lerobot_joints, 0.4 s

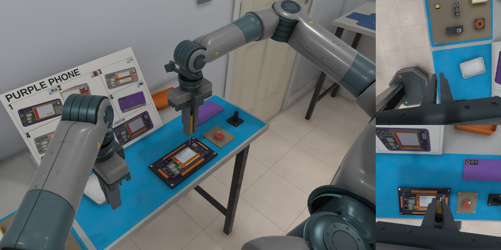R joints 108 9 -98 94 -73 84 -89, 556 57 937, 0 0 -100, -14 -99 0, 14. L joints 104 69 -83 119 -76 104 -38, 476 391 976, 0 0 -100, 100 0 0, 9. Torso joints 583. Base. Camera 83 537 1545, 53 -53 -66, -70 -71 0
{"right_j1.pos": 107.6, "right_j2.pos": 8.9, "right_j3.pos": -97.9, "right_j4.pos": 94.0, "right_j5.pos": -73.0, "right_j6.pos": 84.0, "right_j7.pos": -89.0, "right_grip.pos": 11, "left_j1.pos": 103.6, "left_j2.pos": 68.7, "left_j3.pos": -83.3, "left_j4.pos": 119.1, "left_j5.pos": -76.0, "left_j6.pos": 104.3, "left_j7.pos": -37.7, "left_grip.pos": 7, "t1.pos": 583.1, "forward.pos": 0.0, "left.pos": 0.0, "turn_left.pos": 0.0}

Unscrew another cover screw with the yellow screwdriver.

{"right_j1.pos": 112.4, "right_j2.pos": 8.4, "right_j3.pos": -103.9, "right_j4.pos": 95.3, "right_j5.pos": -68.4, "right_j6.pos": 78.4, "right_j7.pos": -32.4, "right_grip.pos": 0, "left_j1.pos": 103.6, "left_j2.pos": 68.7, "left_j3.pos": -83.3, "left_j4.pos": 119.2, "left_j5.pos": -76.1, "left_j6.pos": 104.3, "left_j7.pos": -37.7, "left_grip.pos": 7, "t1.pos": 583.4, "forward.pos": 0.0, "left.pos": -0.1, "turn_left.pos": 0.0}
